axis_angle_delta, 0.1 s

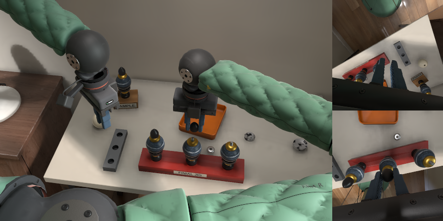R 567 -307 181, 0 0 -100, 11 -99 0, 24. L 438 -105 282, 0 0 -100, 58 81 0, 14. Base. Camera -78 -430 913, 67 21 -71, 28 -96 -2

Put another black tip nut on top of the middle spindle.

right position: 0.3 0.1 -0.4; rotation: -0.97 0.07 -0.22 0.1; gripper: 1.4
left position: 0.1 0.1 -0.1; rotation: -0.41 0.58 0.70 0.1
base: 0.0 0.0 0.0
